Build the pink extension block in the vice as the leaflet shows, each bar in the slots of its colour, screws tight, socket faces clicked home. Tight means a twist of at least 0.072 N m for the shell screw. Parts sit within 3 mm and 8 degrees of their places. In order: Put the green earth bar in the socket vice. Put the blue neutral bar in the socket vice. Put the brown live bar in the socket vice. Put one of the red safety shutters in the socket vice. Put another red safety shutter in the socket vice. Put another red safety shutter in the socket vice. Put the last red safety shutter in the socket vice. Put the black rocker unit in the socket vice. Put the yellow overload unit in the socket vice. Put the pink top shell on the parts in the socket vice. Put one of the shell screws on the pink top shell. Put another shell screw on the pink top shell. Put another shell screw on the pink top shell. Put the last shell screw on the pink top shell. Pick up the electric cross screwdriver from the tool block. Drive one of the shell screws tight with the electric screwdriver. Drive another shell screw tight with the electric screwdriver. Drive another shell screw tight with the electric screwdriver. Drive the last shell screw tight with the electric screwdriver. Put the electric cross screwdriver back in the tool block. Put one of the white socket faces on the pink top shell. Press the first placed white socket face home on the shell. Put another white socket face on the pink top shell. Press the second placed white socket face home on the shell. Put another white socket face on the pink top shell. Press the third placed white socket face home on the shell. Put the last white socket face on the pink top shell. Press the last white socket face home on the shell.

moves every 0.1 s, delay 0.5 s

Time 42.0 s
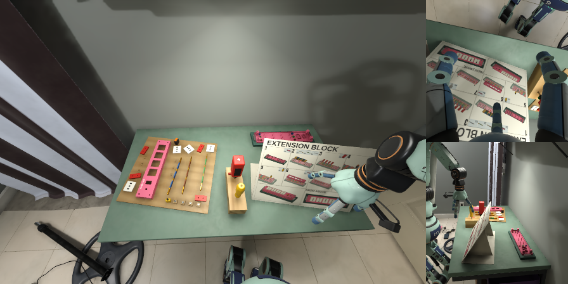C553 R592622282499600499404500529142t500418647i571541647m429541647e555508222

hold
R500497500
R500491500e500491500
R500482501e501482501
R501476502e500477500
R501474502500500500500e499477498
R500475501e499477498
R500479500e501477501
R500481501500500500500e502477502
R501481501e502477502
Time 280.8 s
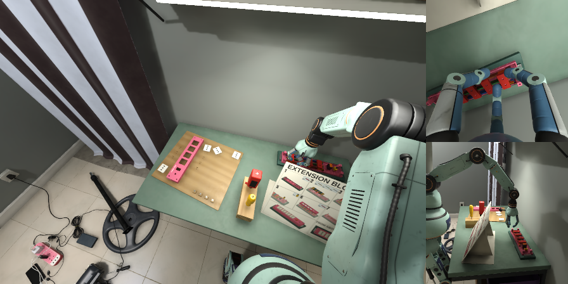C553 R611678351497600500473500596030t500477646i520512646m480511646e589555294

R437499507499528500500t500471500i525515500m474515500
R437499507500528501500t500464500i532518500m468518500
R438500506500528501500t500470500i527516500m473516500
R438500506500529500500
R437500506499529500500m492505499
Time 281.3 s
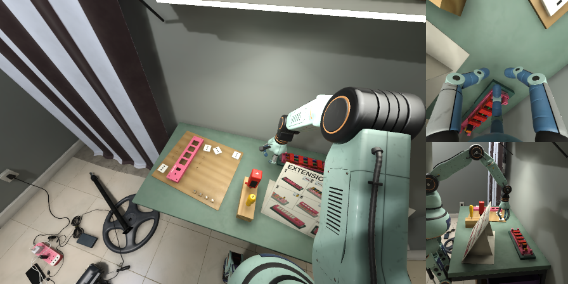C553 R577677355498600499526502596035t500474647i522513646m478513646e571550297

R437501506499528500500
R437501506500528500500
R438501506500528500500
R437502506500529501500
R439502506500528501500
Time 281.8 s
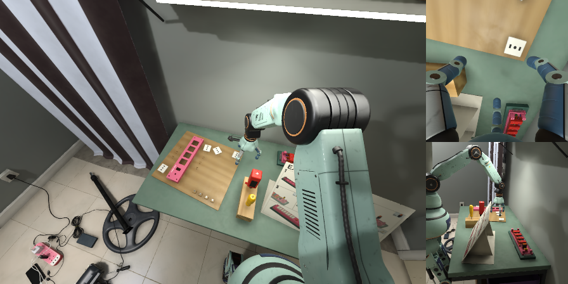C553 R543676358499600499572501570118t500432647i558534647m442534647e552550299

R438501506500528500500
R437501506500528500500
R439501506500528500500
R444501505500526500500
R452502504500522500500
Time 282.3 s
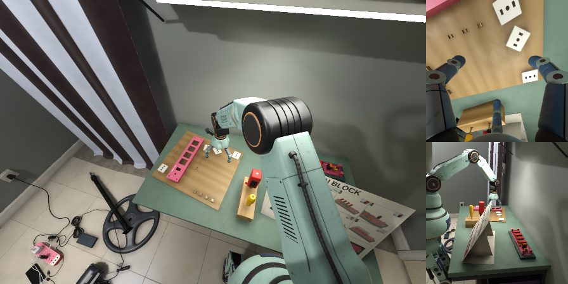C553 R509677361499600498597501523121t500431647i559535647m440535646e533557300

R462507503500517500500
R474512503500512501500
R486513502501506501500
R495511501501502500500
hold
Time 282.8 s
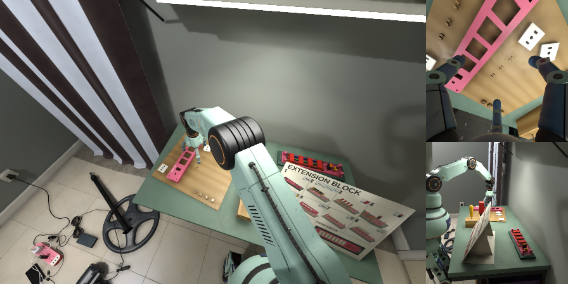C553 R477678364500600498596499474121t500431647i559535647m440535646e516571300

hold
hold
hold
hold
hold
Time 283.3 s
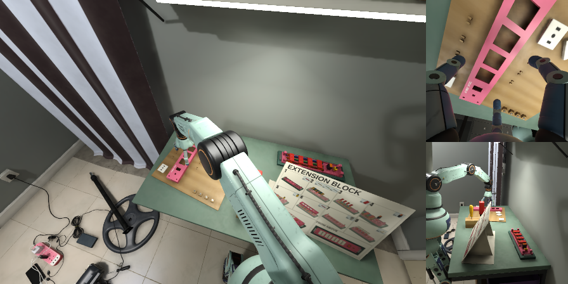C553 R467683365500600498591499459121t500431647i559535647m440535646e509583300

hold
Rt500499500i501500500m499500500
Rt500496500i504502500m496502500
Rt500491500i508504500m492504500
Rt500490500i510506500m490506500
Rt500491500i508505500
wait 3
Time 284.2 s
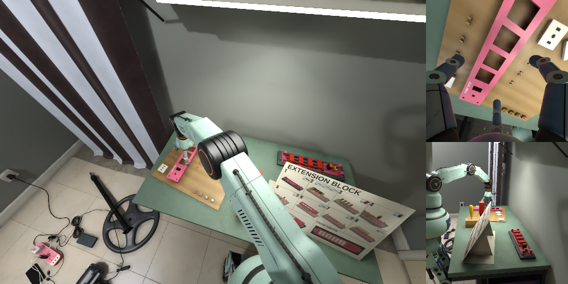C553 R467683365500600498591499459126t500428647i561536647m438536647e509583300

hold
R501507500t500512500i489494500m511494500
R501514500501500501500
R501520500t500511499i491494499
R501522500501499500500t500499500i500499500m502499501
R501519500t500504501i494496502m507496502
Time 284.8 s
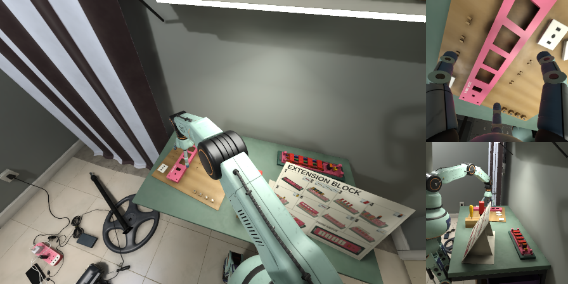C553 R467683365500600498591499459142t500418647i571541647m429541646e509583300

R500514500t500499500i499500500m500499500
R500510500t500502499m500500499
R500509500t500501500i498499500m501499500
Rt500507501i491495501m509495501
Rt500501500i501500500m499501500
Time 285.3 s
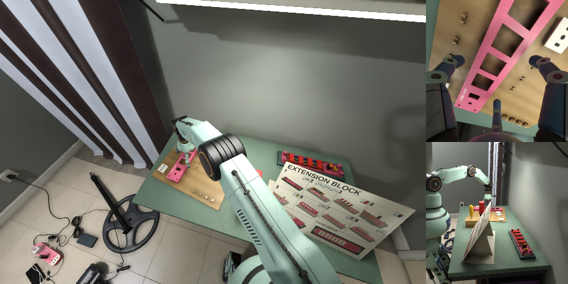C553 R468691365500600499592500460124t500430647i560535647m440535647e509587300

Rt500504499i499499499m501499499
R500500500t500502499i500500499m500500499
Rt500503499i499499499m502499499
Rt500504500i497498500m503498500
Rt500504500i497498500m503498500
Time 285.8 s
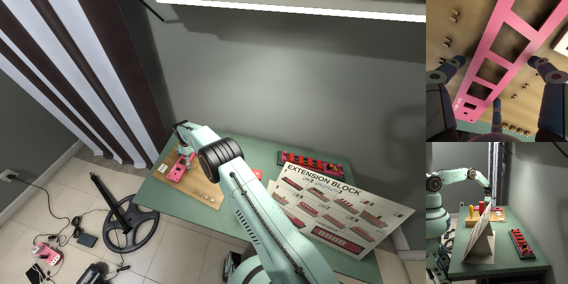C553 R468696365500600500592500460116t500432647i556533648m444532648e509592301

Rt500504500i497498500m504498500
Ri497498500
Rt500502500i497498500m504498500
Rt500503500i496498500m504498500
Rt500503500m504498500
